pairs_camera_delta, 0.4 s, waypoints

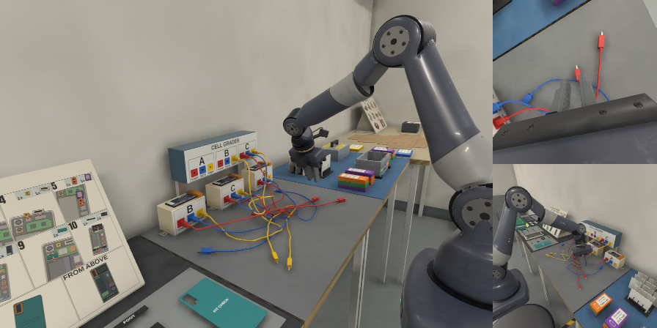R 233 47 945, 35 78 52, 66 19 -73, 18. Base. Camera 410, -4 -96 -28

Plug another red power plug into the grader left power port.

position x=+11 y=+55 z=+24 rotation rx=+0.4 ry=+3.0 rz=+1.2 | base forward=+0 left=+0 turn_left=+0.0
